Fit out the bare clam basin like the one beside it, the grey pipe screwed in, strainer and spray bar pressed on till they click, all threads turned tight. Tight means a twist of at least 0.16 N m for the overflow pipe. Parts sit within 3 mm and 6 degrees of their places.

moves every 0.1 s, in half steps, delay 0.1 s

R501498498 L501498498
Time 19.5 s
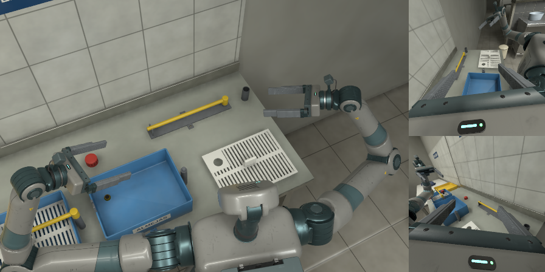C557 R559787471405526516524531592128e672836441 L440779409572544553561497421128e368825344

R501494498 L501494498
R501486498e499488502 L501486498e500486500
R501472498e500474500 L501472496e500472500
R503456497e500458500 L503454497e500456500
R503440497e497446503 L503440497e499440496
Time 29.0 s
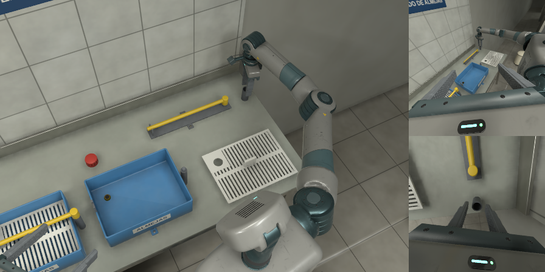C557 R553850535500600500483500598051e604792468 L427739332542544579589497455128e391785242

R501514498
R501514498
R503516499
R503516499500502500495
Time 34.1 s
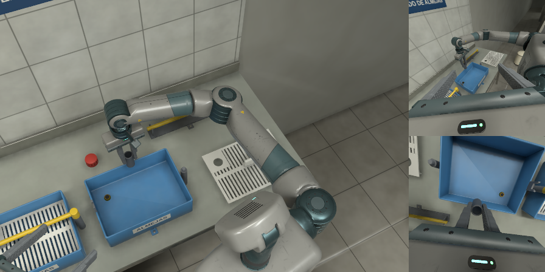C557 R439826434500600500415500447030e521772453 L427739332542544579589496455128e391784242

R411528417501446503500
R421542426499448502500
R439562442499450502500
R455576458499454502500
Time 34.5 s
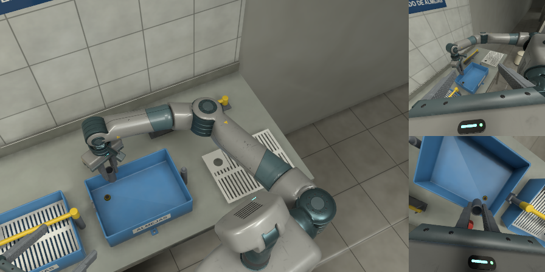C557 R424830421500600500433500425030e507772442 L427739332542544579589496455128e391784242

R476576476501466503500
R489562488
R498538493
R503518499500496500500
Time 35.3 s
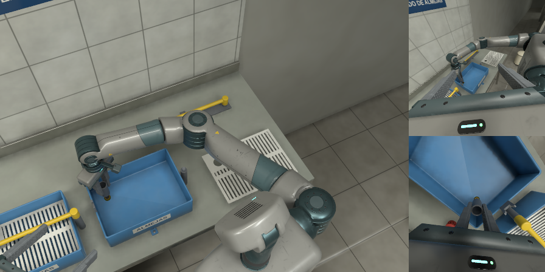C557 R418844415500600500451500413030e501780436 L427739332542544579589496455128e391784242

R504500499
R504512499
R504526501
R504538501
R504542501
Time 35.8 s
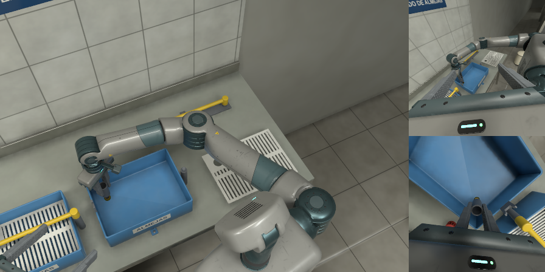C557 R418845415500600500451500413030e501781436 L427739332542544579589496455128e391784242

R502540501
R504534501
R504524499
R503512499
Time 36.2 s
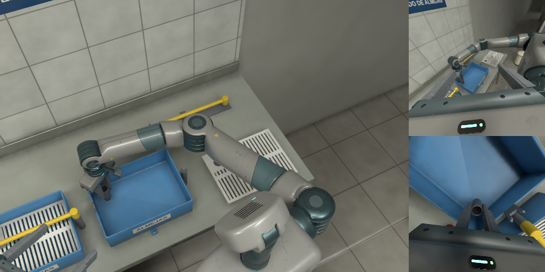C557 R418852416500600500451500413030e501784436 L427739332542544579589496455128e391784242

hold
hold
hold
R504504501500526500500
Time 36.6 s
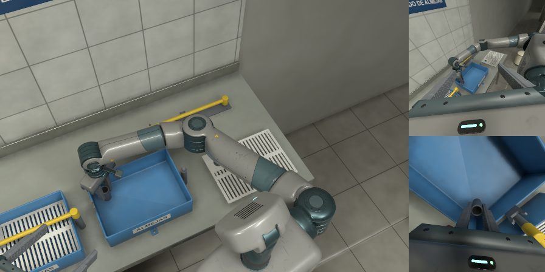C557 R418853415500600500451500413030e501785436 L427739332542544579589497455128e391784242

R504504501500554500500
R504504501500592500500
R504504501500618500500
R504504501499636502500e496520494
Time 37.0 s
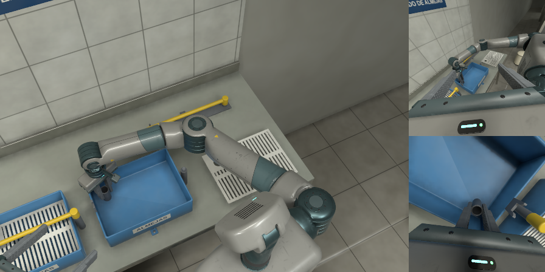C557 R418853416500600500429500430030e501785436 L427739332542544579589496455128e391784242

R504504501499644502500
R504504501499648502500
R504504501499650502500
R504504499499650502500
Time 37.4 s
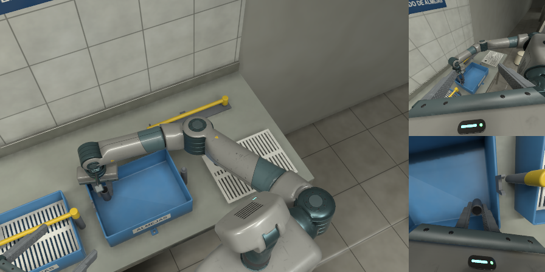C557 R418853416500600500400500496030e502787436 L427739332542544579589497455128e391784242

R504504499499650502500
R504504499499650502500
R504504499499650502500
R504504499499650502500
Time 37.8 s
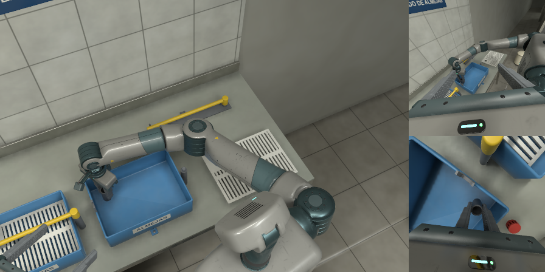C557 R419853416500600500426500567030e502789435 L427739332542544579589496455128e391784242

R503504499499650502500e500526494
R502504501499650502500
R502504501501650503500
R502504501501650503500
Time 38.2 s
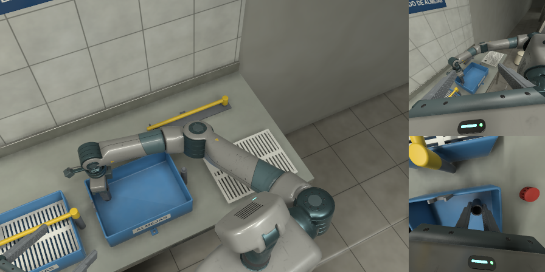C557 R419853415500600500494500600030e501792435 L427739332542544579589496455128e391784242

R502504501501650503500
R502504501501650503500
R502504501501648503500e499528489
R502504501501648503500
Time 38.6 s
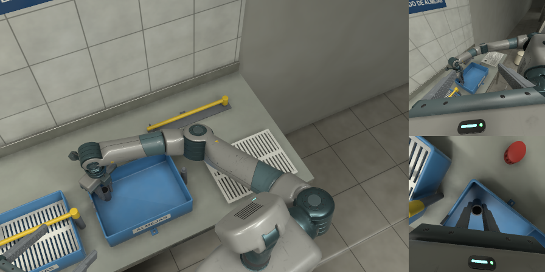C557 R419853415500600500566500575030e501794434 L427739332542544579589496455128e391784242

R502504501501650503500
R502504501501650503500
R502504501501648503500
R502504501501632503500e497510495
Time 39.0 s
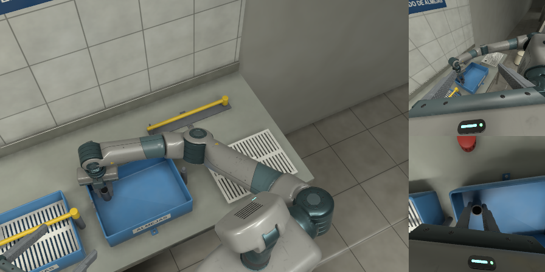C557 R418853415500600500600500508030e501798433 L427739332542544579589497455128e391784242

R504504501502612501500
R504504501502576501500
hold
hold
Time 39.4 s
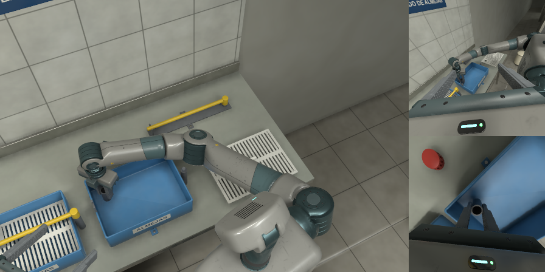C557 R418853415500600500589500454030e501799432 L427739332542544579589496455128e391784242

hold
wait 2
R503498499500500500500
hold
hold
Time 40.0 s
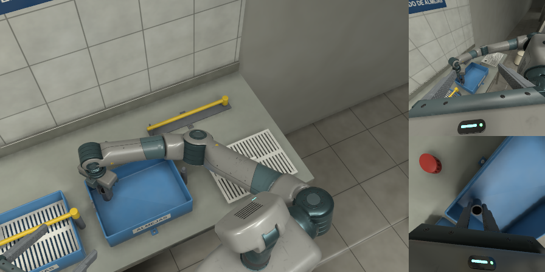C557 R418853415500600500586500450030e501799432 L427739332542544579589496455128e391784242

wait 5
R503498499500496500511
R504500501502474501500e498478506
R504502501502446501500
R504502501502410501500
